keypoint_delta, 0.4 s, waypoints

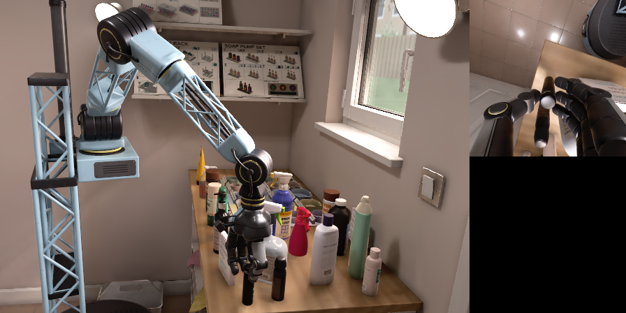R 60 540 899, 0 100 -1, -41 1 91, 26, tips 0 -25 176, 30 21 177, 0 24 179, -30 21 177. Camera 644, 1 25 97, 100 -4 0

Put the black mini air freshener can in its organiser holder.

R499444507493500515505499486t500507497i500497500m500492498r500497500
